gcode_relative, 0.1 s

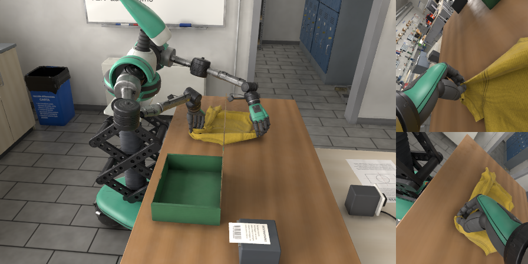R 333 -188 837, -4 -18 -98, 10 98 -18, 0, tips 18 43 123, 21 57 126, 5 56 126, -13 49 122, -28 51 110. L 646 -183 837, 19 0 -98, -26 97 -5, 0, tips 16 -46 122, 20 -58 126, 4 -55 124, -13 -51 122, -28 -52 110. Base. Camera 484 -1538 1597, -8 87 -49, 100 9 1

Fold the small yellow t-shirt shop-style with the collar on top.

T1 G91 G1 X-0.5 Y-2.0 Z-1.7 A-0.2 B-0.1 C0.0 S0.0
T2 G91 G1 X0.1 Y-2.1 Z-1.4
